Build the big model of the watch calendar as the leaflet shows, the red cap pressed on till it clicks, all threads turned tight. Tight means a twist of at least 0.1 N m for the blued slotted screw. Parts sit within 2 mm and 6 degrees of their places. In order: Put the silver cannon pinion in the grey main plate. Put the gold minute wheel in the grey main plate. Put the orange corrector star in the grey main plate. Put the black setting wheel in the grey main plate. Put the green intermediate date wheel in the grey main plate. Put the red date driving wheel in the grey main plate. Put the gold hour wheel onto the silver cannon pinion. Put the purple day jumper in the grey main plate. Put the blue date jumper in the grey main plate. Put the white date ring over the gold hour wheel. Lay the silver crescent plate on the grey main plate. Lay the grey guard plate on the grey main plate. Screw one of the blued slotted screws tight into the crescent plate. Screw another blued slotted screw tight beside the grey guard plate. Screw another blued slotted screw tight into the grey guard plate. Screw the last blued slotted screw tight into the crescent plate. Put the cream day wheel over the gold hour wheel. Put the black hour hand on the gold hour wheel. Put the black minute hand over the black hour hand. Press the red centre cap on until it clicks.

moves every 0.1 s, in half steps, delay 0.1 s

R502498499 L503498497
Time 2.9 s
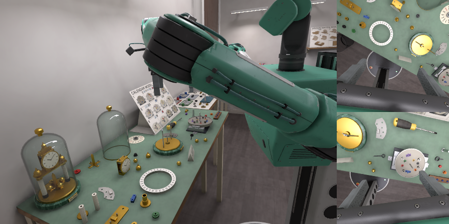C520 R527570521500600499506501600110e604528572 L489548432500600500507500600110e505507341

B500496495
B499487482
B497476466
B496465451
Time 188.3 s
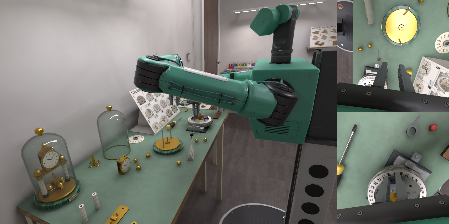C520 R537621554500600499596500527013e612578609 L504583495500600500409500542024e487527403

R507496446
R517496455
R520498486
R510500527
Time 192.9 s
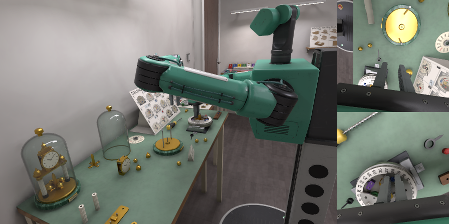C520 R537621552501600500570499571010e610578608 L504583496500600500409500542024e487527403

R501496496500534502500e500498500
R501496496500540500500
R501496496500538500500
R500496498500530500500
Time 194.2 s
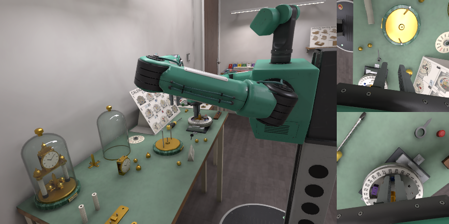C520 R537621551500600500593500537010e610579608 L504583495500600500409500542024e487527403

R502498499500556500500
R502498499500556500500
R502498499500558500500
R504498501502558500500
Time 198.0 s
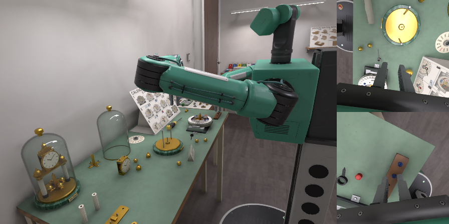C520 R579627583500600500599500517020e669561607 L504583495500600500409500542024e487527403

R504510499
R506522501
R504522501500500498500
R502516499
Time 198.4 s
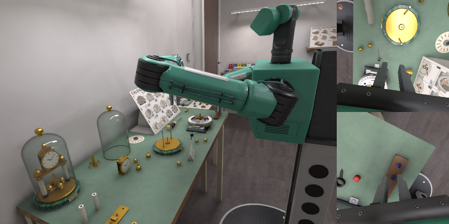C520 R580630584500600500599500516020e669561607 L504583495500600500409500542024e487527403

R501510496
R501504496500500500481
hold
hold
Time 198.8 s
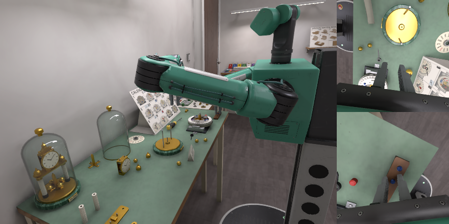C520 R580633584500600500599500516011e669562607 L504583495500600500409500542024e487527403

hold
R500494498
R500478498
R499456496
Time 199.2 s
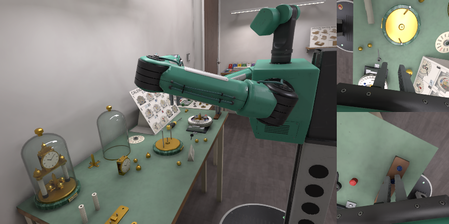C520 R580632584501600500599499516010e669562607 L504583495500600500409500542024e487527403

R487432485
R474418471502502500500
R454420452500504500500
R438432435500506500500e395532523
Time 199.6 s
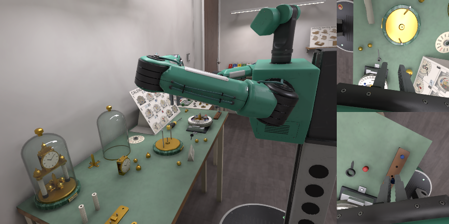C520 R576617580500600501599500515010e666562608 L504583495500600500409500542024e487527403

R426448424500506500500e371532522
R422462417500504500500
R421478412500504500500
R422494415500504500500
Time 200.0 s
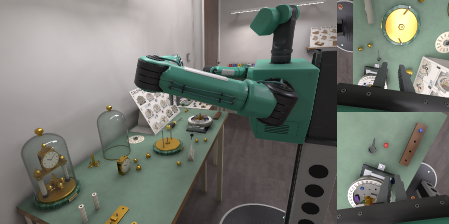C520 R558607561501600501599499511010e632571612 L504583496500600500409500542024e487527403

R439522431500504502500
R460544453
R481548477
R496540491
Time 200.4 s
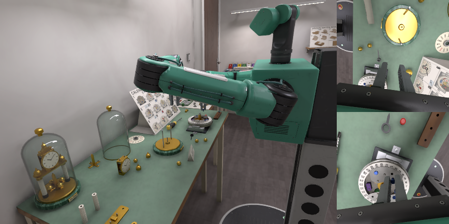C520 R548613551500600500600500510010e618576610 L504583495500600500409500542024e487527404

R502522499
R502506499500500500500
hold
hold
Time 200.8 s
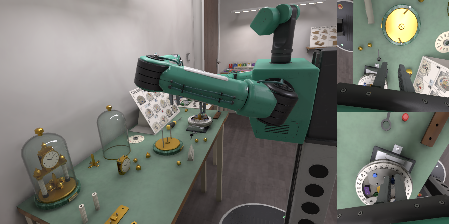C520 R548617550500600500600500510010e618579609 L504583495500600500409500542024e487526403

hold
hold
R502498499
R502498500
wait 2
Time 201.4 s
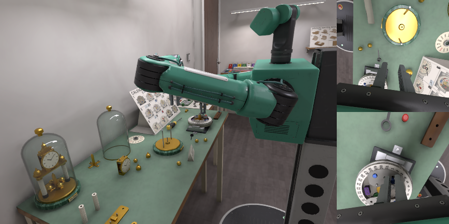C520 R548617551500600500600500510010e618579609 L504583495500600500409500542024e487527403

hold
R501500496
R501502496
R501504496
R500506498
R500506498
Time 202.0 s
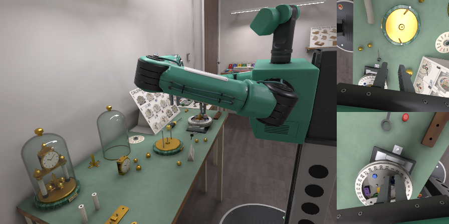C520 R548618550500600500600500510010e618579609 L504583495500600500409500542024e487527403

R500504498
R501502496
R501502496
R500504498
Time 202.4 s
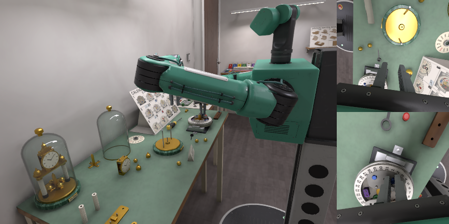C520 R547620550500600500600500510010e618580609 L504583495500600500409500542024e487527403

R502506499
R502506499
hold
hold
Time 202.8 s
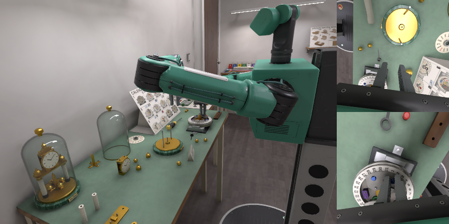C520 R547621550500600500600500509010e618581609 L504583495500600500409500542024e487527403

hold
R502498499500530500500
R504500499500558500500e500498500
R505500497500568500500
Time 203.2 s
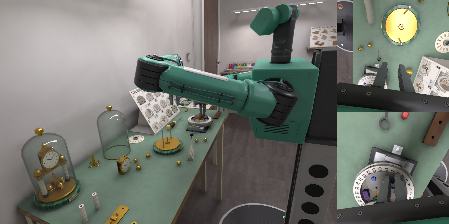C520 R547621550500600500600500501010e618581609 L504583495500600500409500542024e487527403

R505500497500564498510
R505500497500540498500
R500498498
R487496493502504500500
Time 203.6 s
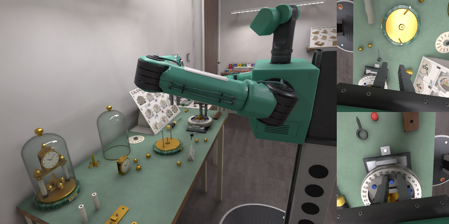C520 R548621550501600500592499460019e619581609 L504583495500600500409500542024e487527403

R480494483
R487494476499500504493
R499494477
R511494499497496503500
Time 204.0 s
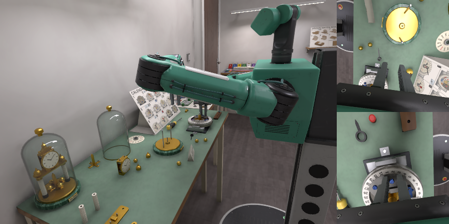C520 R548621550502600502590499457018e616582608 L504583497500600499410500543024e487527404

R518496519
R513496524
R497498514
R483500485
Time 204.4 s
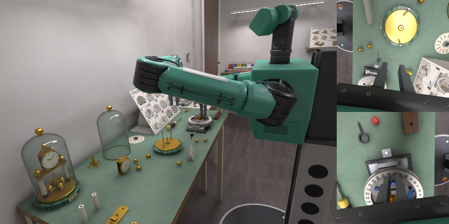C520 R549621552500600501591500458011e621580610 L503583495500600500409500542024e487527403

R477500461
R489498462
R507498481
R523498508
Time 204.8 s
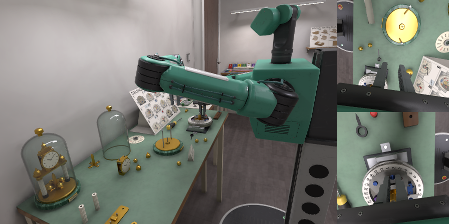C520 R547621548501600501591499458011e615582608 L504583496500600500409500542024e487527404

R528498528
R516498529
R497498514
R481498485
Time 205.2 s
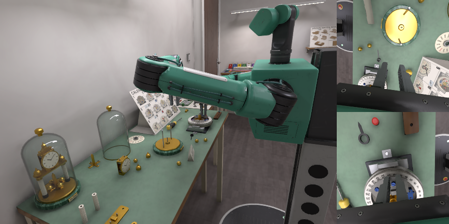C520 R549621552500600500591500458011e621580610 L503583495500600500409500542024e487526403

R477500459
R487500460
R507498481
R523498508
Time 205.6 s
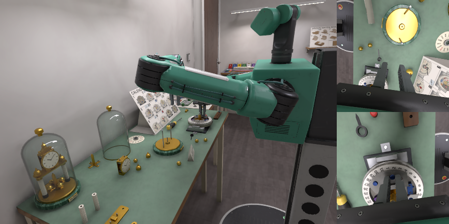C520 R547621548501600501591499458011e616582608 L503583496500600500409501542024e487527404

R528498528
R516498529
R497498514
R482498483
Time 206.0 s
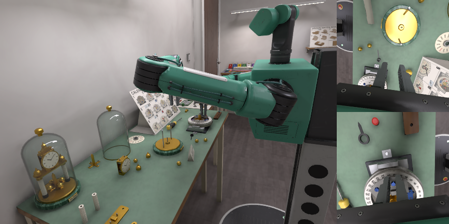C520 R549621552500600500591500458011e621581610 L504583495500600500409500542024e487526403

R477498459
R489498460
R508498483
R523498508
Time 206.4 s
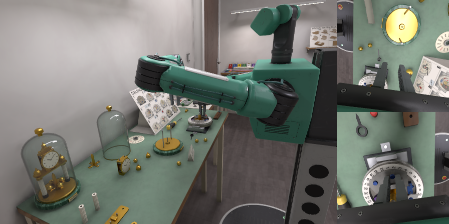C520 R547621548501600501591499458012e615582608 L504583495500600500409500542024e487527404

R526498527
R516498529
R497500514
R482500483e470500497
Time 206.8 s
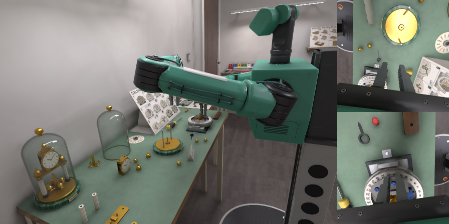C520 R549621552500600500591500458011e621581610 L504583495500600500409500542024e487526403

R479498460e451506490
R489498460
R507498481
R523498508
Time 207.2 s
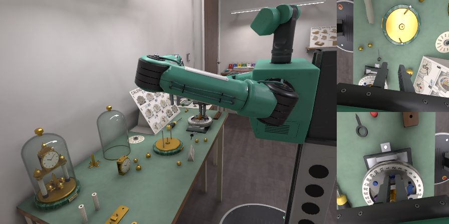C520 R547621548501600501591499458011e615582608 L504583496500600500409500542024e487527404

R528498528
R516498529
R499498514
R492498492
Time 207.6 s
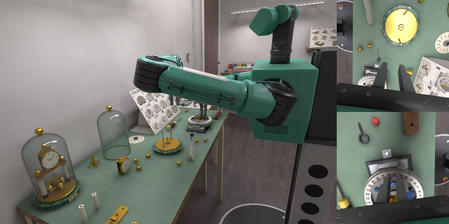C520 R549621552500600500591500458011e621580610 L503583495500600500409500542024e487526403

R492498473
R494500474
hold
hold
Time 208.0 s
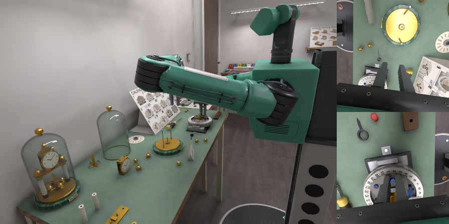C520 R547621550500600500591500458011e618581609 L504583496500600500409500542024e487527404

hold
R494496492
R487496485
R498498483
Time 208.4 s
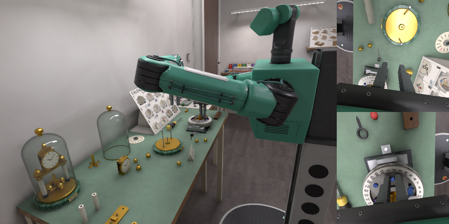C520 R547621549501600500591499458012e615582608 L504583495500600500409500542024e487527403

R511498490500500502500
R521498507
R526498529
R516498529
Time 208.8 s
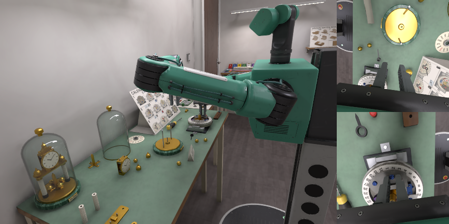C520 R548621550499600500591501458012e620581609 L503584495501600500409501542024e487527403

R499498514
R481500485
R477500461
R489498460
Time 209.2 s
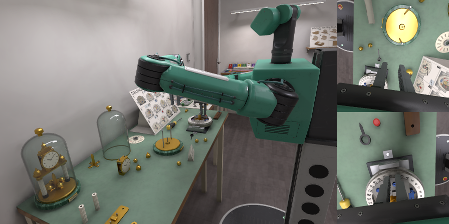C520 R548621552500600500591500458012e619581609 L504583496500600500409500542024e487526403

R509498482
R523498508
R526498529
R516498529
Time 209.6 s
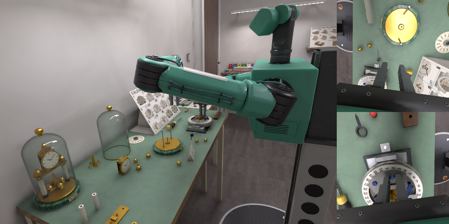C520 R547621549499600500591501458013e618582609 L503584496501600500409501542024e487527403

R497498514
R481498485
R479500462
R489498462
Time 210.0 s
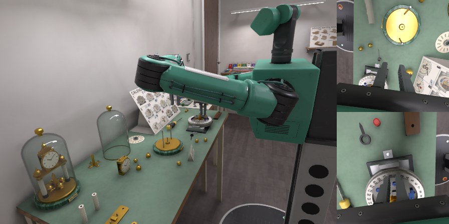C520 R548621552500600500591500459012e619581609 L504583496500600500409500542024e487527403

R509498482
R523498508
R526498529
R516498529
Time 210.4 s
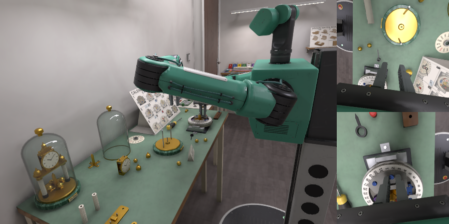C520 R547621549500600500591501458012e618582609 L503584496501600500409501542024e487527403

R497498514
R481498485
R477498461e451506490
R489498460
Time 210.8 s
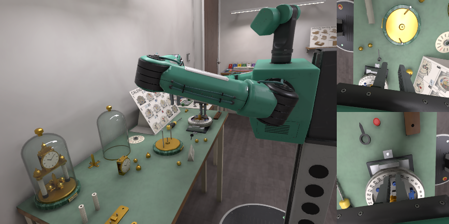C520 R548621552500600500591500458012e619582609 L504583496500600500409500542024e487526403

R507498479
R523498508
R526498529
R516498529
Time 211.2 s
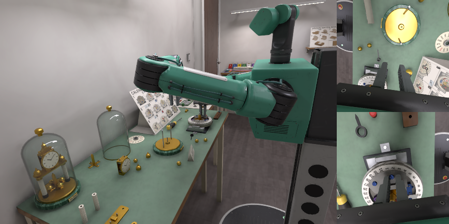C520 R548621549500600501591500458012e618581609 L503584496501600500409501542024e487527403

R495498511
R480500483
R477500461
R489498460
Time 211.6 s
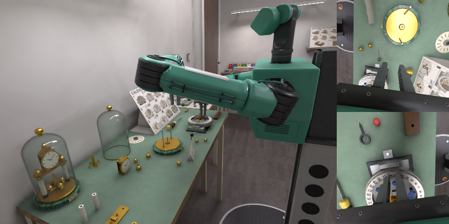C520 R548621552501600500591499458012e619581609 L504583496500600500409500542024e487526403

R506496475
R519498505
R528498530
R515498531
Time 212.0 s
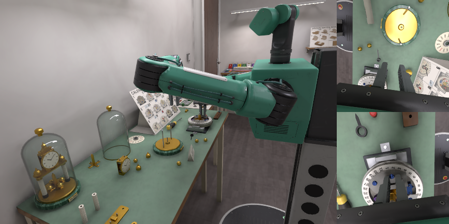C520 R547621549500600501591500458012e617581609 L503584495501600500409501542024e487527403

R497500514
R488498489
R493498471
R496498476
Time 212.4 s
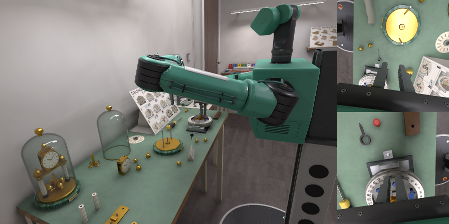C520 R548621552500600500591500458012e620581609 L504583496500600500409500542024e487526403

hold
hold
hold
R494498492
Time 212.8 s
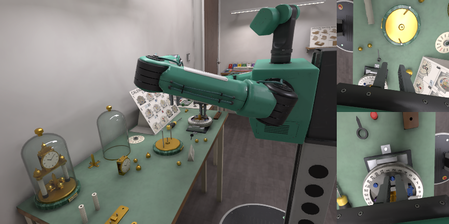C520 R547621549500600500591500458011e618582609 L504583495500600500409500542024e487526403

R487498485
R498498483
R511498488
R523498508
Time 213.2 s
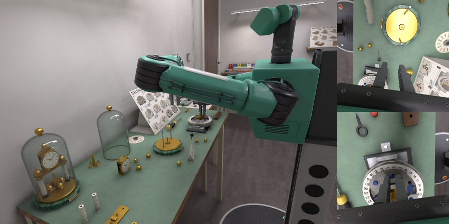C520 R547621548500600501591500458012e616582608 L504583496500600500409500542024e487526404

R526498529
R514498528
R495498511
R480498483
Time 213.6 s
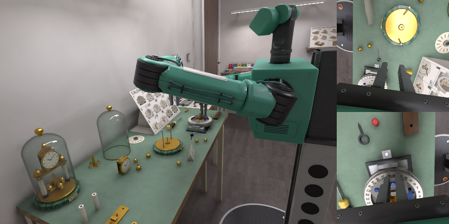C520 R549621553500600500591501458011e622581610 L504583495500600500409500542024e487526403

R477500461
R490498465
R510498484
R523498508
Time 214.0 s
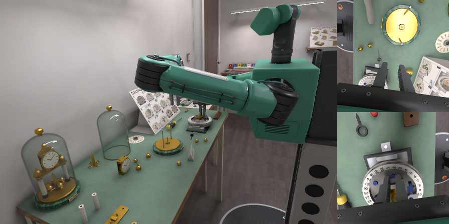C520 R547621548501600500591500458012e616582608 L504583495500600500409500542024e487527404

R526498529
R514498528
R495498511
R480498483
